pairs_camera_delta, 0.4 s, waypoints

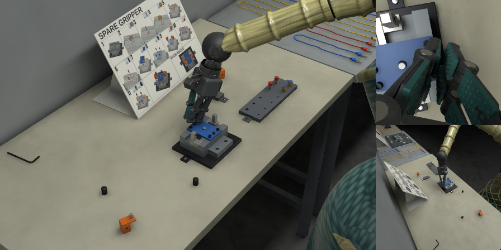R 19 -28 1752, -27 82 50, -43 -57 70, 8. Base. Camera 1164, 0 -78 -63

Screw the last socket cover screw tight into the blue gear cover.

position x=-1 y=-6 z=+8 rotation rx=-0.5 ry=+28.7 rz=+22.5 grip=-8 | base forward=+0 left=+0 turn_left=+0.0
